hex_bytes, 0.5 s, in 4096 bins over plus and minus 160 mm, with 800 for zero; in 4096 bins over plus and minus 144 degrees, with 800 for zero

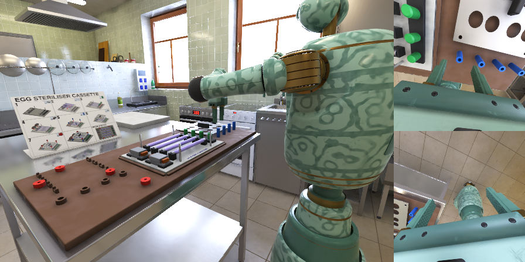R 482 111 1243, 0 100 -1, 100 0 -1, 110. L 106 206 992, 0 100 0, 60 0 80, 54. Base. Camera 323, -1 26 97, 100 3 0

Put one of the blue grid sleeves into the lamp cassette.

8008008008008008000007FD80A92A8008008009D1800800800
